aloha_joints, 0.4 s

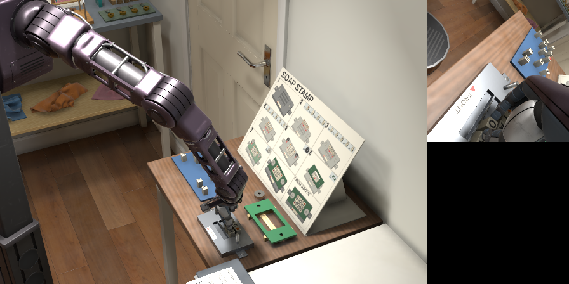R joints 32 72 -101 59 -2 34 34, 266 -493 39, 4 -23 -97, 46 87 -19, 7, tips 13 25 104, 14 51 105, 5 38 53, -9 36 47, -18 35 43. Torso joints 915. Base. Camera -658 -1270 1140, 61 54 -57, 65 -76 -3
[0.565, 1.262, -1.768, 1.021, -0.037, 0.587, 0.588, 0.08, 0.013, 0.025, 0.104, 0.014, 0.051, 0.105, 0.005, 0.038, 0.053, -0.009, 0.036, 0.047, -0.018, 0.035, 0.043, 0.915, 0.000, 0.000, 0.000]

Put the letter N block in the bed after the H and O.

[0.565, 1.262, -1.768, 1.022, -0.037, 0.586, 0.588, 0.13, 0.013, 0.023, 0.104, 0.013, 0.055, 0.105, 0.005, 0.037, 0.056, -0.009, 0.035, 0.050, -0.018, 0.034, 0.046, 0.915, 0.000, 0.000, 0.000]
